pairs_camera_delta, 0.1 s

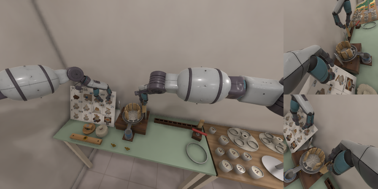R 15 49 675, -1 76 65, -30 -62 73, 2, tips 21 47 153, 33 71 154, 9 70 154. L -271 32 739, 0 78 62, -84 34 -42, 20, tips 22 -38 153, 33 -78 154, 9 -78 155. Base. Head 6 38. Camera 747, 0 -79 -62

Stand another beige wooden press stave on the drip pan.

R: position x=-55 y=+1 z=-4 rotation rx=-0.1 ry=-4.1 rz=-3.4 grip=-2 thumb thumb_x=+3 thumb_y=+20 thumb_z=-7 index index_x=-1 index_y=-9 index_z=-3 middle middle_x=-1 middle_y=-9 middle_z=-4 | L: position x=+0 y=+1 z=+0 grip=+1 thumb thumb_x=+0 thumb_y=+0 thumb_z=+0 index index_x=+0 index_y=-1 index_z=+0 | base forward=+0 left=+0 turn_left=+0.0
